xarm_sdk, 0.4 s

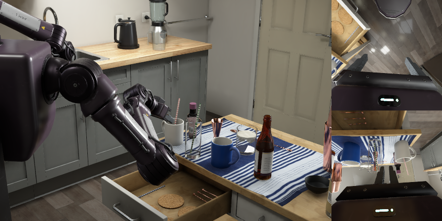R 541 -421 300, 61 -49 -62, 63 78 0, 13. L 510 -48 349, 0 0 -100, 0 100 0, 110. Camera -965 -513 882, 94 6 -34, 7 -100 1
right.set_servo_cartesian([541.5, -420.6, 299.6, -179.9, 51.6, 141.0])
right.set_gripper_position(100)
left.set_servo_cartesian([509.8, -47.6, 349.0, 179.9, -0.1, 180.0])
left.set_gripper_position(850)

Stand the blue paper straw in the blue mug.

right.set_servo_cartesian([542.4, -376.9, 275.3, -179.8, 34.8, 139.6])
left.set_servo_cartesian([510.0, -47.5, 348.9, 179.9, -0.1, 180.0])
